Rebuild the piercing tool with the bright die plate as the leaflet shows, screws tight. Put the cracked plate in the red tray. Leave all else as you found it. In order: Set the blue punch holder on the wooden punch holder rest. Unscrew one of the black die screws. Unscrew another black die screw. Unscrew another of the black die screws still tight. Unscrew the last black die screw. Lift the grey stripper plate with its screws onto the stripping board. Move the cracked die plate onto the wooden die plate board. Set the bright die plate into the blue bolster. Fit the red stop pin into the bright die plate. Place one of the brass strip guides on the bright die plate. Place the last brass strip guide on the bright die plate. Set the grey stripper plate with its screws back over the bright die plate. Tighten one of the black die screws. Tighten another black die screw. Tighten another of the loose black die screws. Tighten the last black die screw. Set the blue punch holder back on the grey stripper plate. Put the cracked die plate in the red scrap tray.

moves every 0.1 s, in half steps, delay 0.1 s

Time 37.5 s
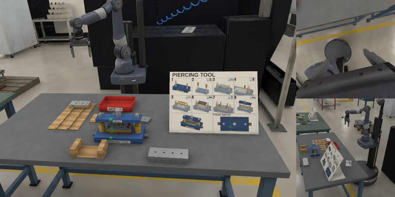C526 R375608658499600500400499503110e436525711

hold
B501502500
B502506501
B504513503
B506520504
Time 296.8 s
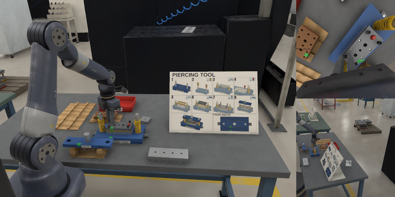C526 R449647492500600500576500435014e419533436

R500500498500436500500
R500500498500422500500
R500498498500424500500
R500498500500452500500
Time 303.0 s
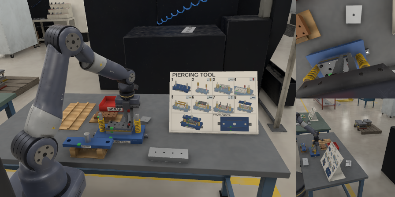C526 R471647492501600500599499489017e430537439

R503500464
R521500483
R526498516
R517500535
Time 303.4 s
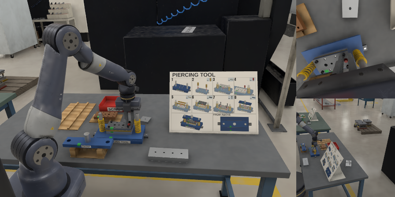C526 R472647488499600500599500489017e430537438

R497500532
R478498513
R474498484
R483498463
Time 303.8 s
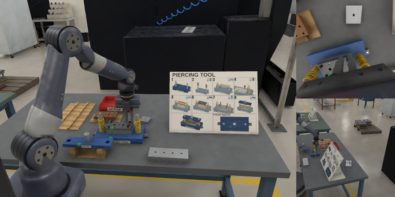C526 R471647491501600501599499489017e429536439

R501498464
R521500483
R526500514
R517500535
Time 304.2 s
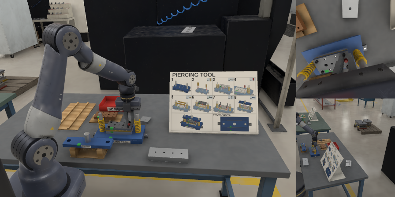C526 R472647488499600500599501489017e430537438

R497500532
R478498513
R474498484
R483498463
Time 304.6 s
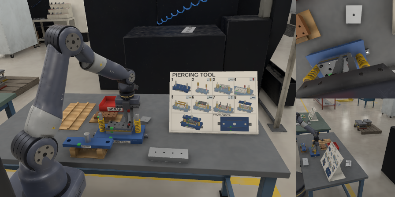C526 R471647491501600500599499489017e429536438

R501500464
R521500483
R526498514
R517498535
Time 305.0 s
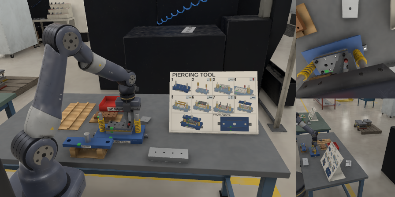C526 R472647488499600500599501489017e430537438

R497498532
R478500513
R474500484
R483500463
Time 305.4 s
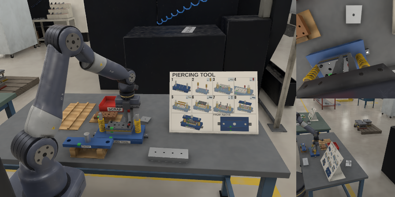C526 R471647492501600500599499489017e430537439

R503498464
R520498485
R526500516
R517500535
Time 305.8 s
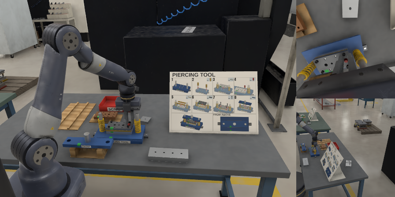C526 R472647488499600500599500489017e430537438

R497500532
R478498513
R474498484
R483498463
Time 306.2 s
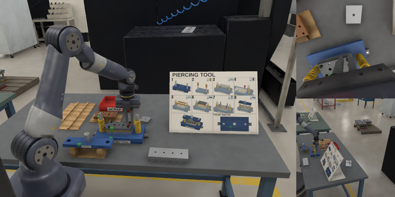C526 R471647492501600500599499489017e430537439

R501500464
R521500483
R526500514
R515500535
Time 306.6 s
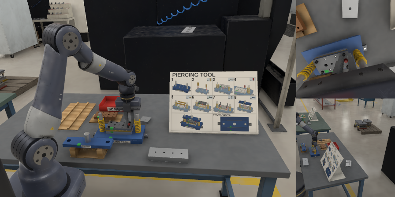C526 R472647488499600500599500489017e430537438

R497498534
R480500513
R474500484
R483500463
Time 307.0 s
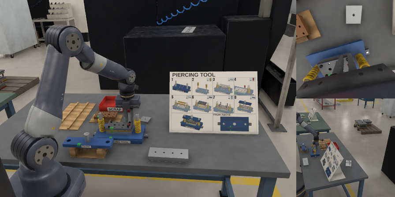C526 R471647491501600500599499489017e429536438

R501500464
R521500483
R526498514
R517498535
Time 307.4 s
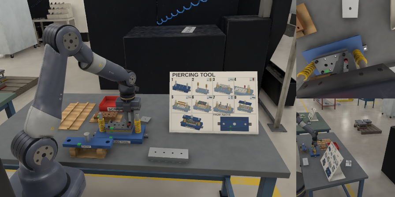C526 R472647488499600500599501489017e430537438

R506498531
R496500516
R495500507
hold
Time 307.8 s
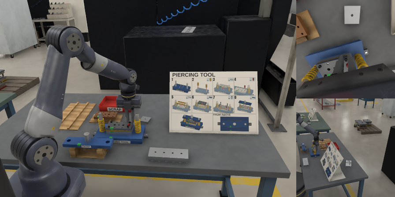C526 R472647492500600500599500489014e430538440

hold
R498498498
R499498496
R498500488
R497500481500500500486
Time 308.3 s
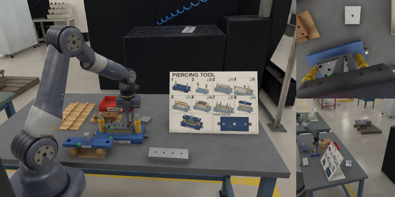C526 R472647491500600500599500489014e430537439

R498498486
hold
hold
R501498496500506500500
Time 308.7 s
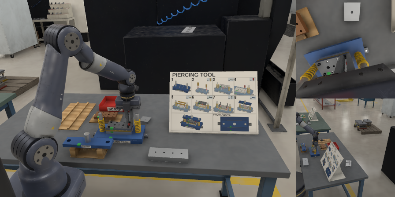C526 R472647489500600500599500489009e430536438

R501498496500534500500
R500498498500564500500
R500498498500580500500
R500498500500576500500
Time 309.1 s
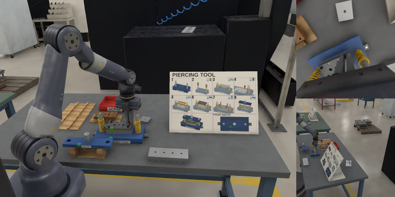C526 R472647489500600500591500458009e430536438

R498498500500548500500
R498498500500518500510
R498498498500502500505
hold
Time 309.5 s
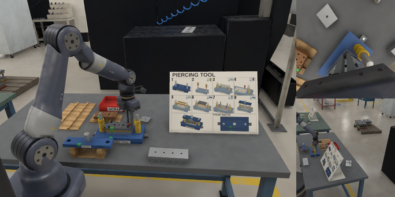C526 R472647489500600500575500433016e429536438

R500500500
R500500500500494500500
R500500500500466500500
R500500498500436500500
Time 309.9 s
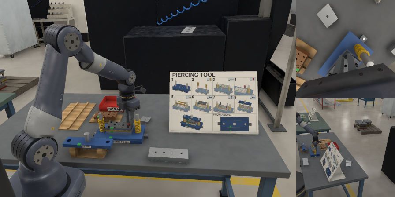C526 R472647489500600500578500437014e430536438

R500500498500422500500
R500498498500424500500
R500498500500452500500
R498498500500484500486
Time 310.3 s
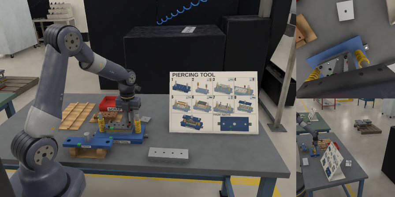C526 R472647489501600500599499486014e430536438

hold
R500500498
hold
R500500498500506500500
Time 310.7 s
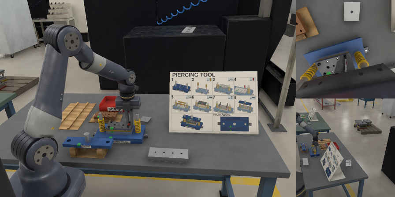C526 R472647489500600500599500488009e430536438

R500500498500534500500
R500500498500564500500
R500500500500578500500
R500500500500576500500
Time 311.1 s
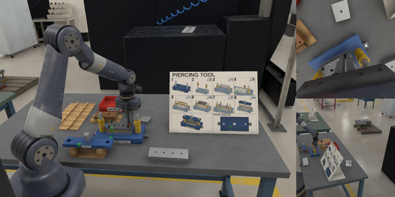C526 R472647489500600500587500451009e430537438

R500500500500548500500
R498500498500518500511
hold
hold
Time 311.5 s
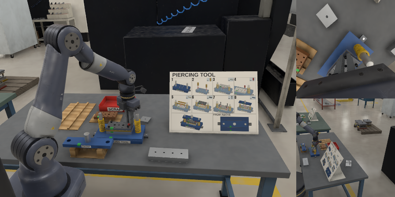C526 R472647489500600500575500433020e430537438

R500498500
R500494500
R500474498502498500500
R499456496502494500500
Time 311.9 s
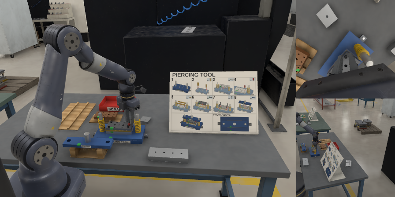C526 R472645489500600500575500434020e429536437

R498464486500478500500
R498484475500462500500
R497502467500450500500
R497508463500444500500
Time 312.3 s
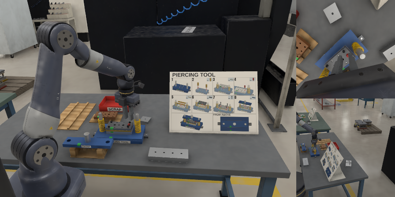C526 R471640485500600501589500455020e426533432

R495512465500446500500
R496514469500452500500
R499522480500470500500
R499530490500486500494
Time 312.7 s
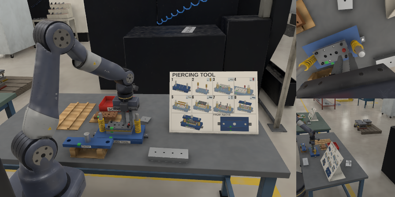C526 R471644478500600501599500487020e426532430

R498522498
hold
hold
hold
hold
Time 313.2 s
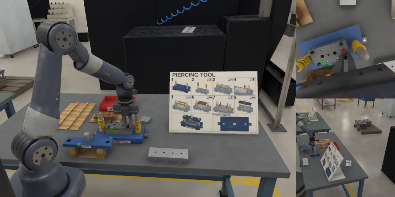C526 R470647478500600501599500488014e427533431

R487498490
R481498481
R503498482
R522500491
R526500516
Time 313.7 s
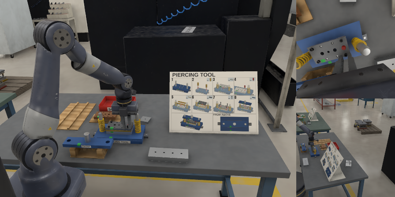C526 R470647475500600501599500488014e427533430

R517500535
R499500534
R480500515501500496500
R474498484
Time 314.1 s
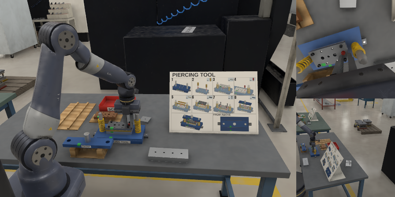C526 R470647481499600500599501488014e427534433

R485498463
R503498464
R522500485
R526500516
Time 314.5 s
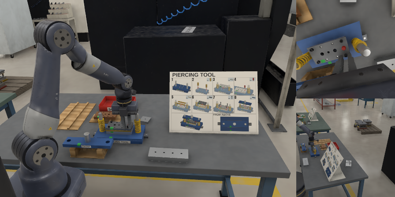C526 R470647475501600500599499489014e427533430

R517500535
R499498534
R480498513
R474498484
